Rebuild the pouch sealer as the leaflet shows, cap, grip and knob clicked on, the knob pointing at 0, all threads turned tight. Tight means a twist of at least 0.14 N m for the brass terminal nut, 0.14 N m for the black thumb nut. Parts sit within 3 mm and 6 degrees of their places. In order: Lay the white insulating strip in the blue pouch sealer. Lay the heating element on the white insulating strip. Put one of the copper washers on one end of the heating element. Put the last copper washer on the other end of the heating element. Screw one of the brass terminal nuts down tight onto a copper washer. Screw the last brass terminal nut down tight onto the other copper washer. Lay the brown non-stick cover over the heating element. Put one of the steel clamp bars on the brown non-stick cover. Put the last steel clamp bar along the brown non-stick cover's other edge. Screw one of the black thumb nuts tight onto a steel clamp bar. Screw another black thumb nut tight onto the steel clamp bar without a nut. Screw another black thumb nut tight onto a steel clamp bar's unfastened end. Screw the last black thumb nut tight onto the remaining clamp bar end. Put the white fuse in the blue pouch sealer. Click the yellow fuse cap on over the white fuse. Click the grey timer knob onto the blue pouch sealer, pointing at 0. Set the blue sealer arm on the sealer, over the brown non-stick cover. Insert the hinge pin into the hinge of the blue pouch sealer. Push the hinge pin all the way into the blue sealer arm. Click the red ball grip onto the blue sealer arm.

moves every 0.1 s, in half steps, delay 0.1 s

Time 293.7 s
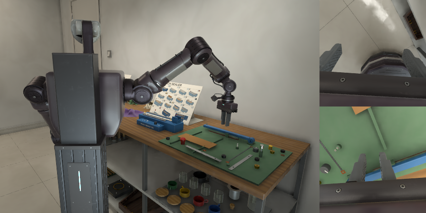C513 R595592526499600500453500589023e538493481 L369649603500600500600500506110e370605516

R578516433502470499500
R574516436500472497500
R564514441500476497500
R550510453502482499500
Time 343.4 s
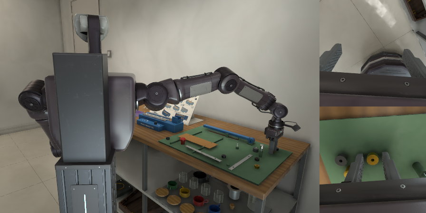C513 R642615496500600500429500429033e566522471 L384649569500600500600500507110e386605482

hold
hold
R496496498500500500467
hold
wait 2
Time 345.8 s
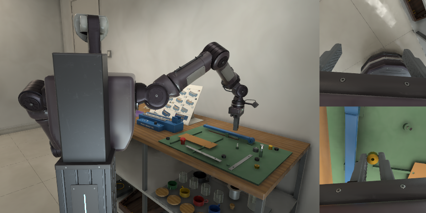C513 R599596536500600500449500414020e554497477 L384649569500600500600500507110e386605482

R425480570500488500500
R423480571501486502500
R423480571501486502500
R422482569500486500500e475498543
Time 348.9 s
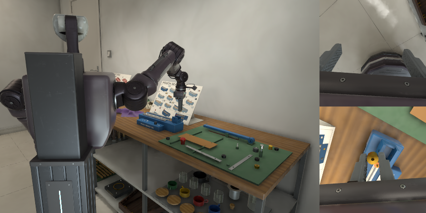C513 R527585584501600500473500404020e506496509 L358649575500600500600500506110e358605488

R505502494 B507528499
B504513499
hold
hold
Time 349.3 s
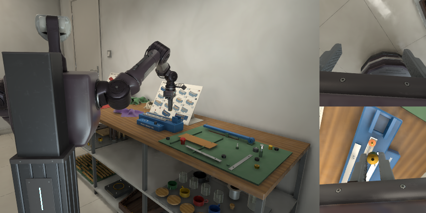C513 R517585585501600500473500404020e498496510 L348649577500600500600500506110e350605490

hold
hold
hold
R496508498
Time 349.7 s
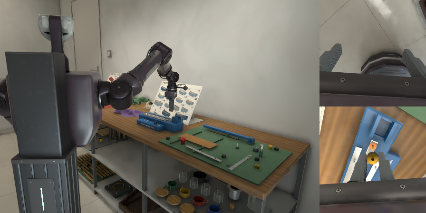C513 R519586585500600500473500404020e499496510 L349649577500600500600500506110e350605490

R498522497
R498532497
R496536498
R496530498500498500500
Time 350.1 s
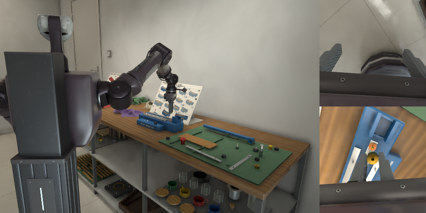C513 R518592585500600500473500404020e500499511 L349649577500600500600500506110e350605490

R496520498
hold
R498500497
hold
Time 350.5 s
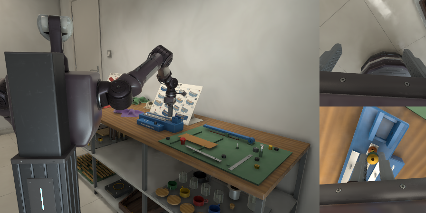C513 R518595585500600500474500403020e500500511 L349649577500600500600500506110e350605490

hold
R500498497
R502500496
R502506496
R500508497502500499500
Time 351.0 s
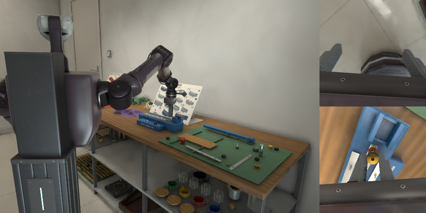C513 R518596585500600500474500403020e501501512 L349649577500600500600500506110e350605490

R498510497
R498508497
R499510498
R499510498
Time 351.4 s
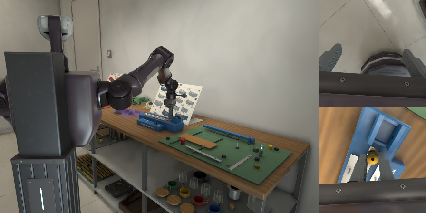C513 R518599585500600500474500403020e501502512 L349649577500600500600500506110e350605490

hold
hold
R498504497500546500500
R499504498500590500500
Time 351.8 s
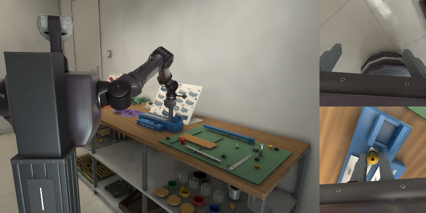C513 R518599585501600500461500408020e502503512 L349649577500600500600500506110e350605490

R498504497500604500500
R498504497500606500500e518532504
R498504497501608502500
R498502497503608500500
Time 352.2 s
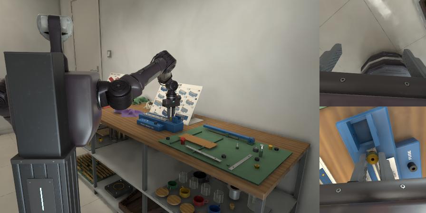C513 R519599585500600500407500463020e506508512 L349649577500600500600500506110e350605490

R498502497500608500500
R498502497500608500500
R498502497500608500500
R498502497501608502500e498508507
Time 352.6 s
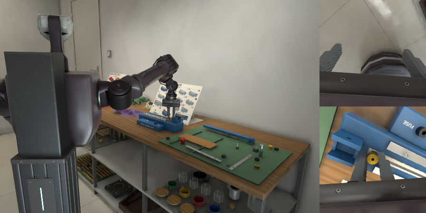C513 R519599585501600500414500551020e508511512 L349649577500600500600500506110e350605490

R498502497501606502500e494498505
R498502497500606500500
R496502498500608500500e496504505
R496502498500608500500
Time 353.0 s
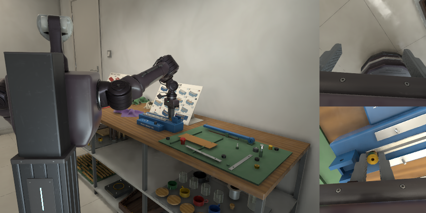C513 R519599585500600500468500595020e508511512 L349649577500600500600500506110e350605490

R496502498500606500500e496504505
R496502498501606502500e495500504
R496502498500608500500e494500505
R496502498500608500500
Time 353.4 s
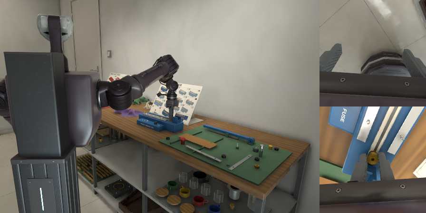C513 R519599585500600500546500589020e507511512 L349649577500600500600500506110e350605490

R496502498500608500500e498504504
R496502498503606500500e495496504
R496502498502606499500
R496502498500608500500e498508507
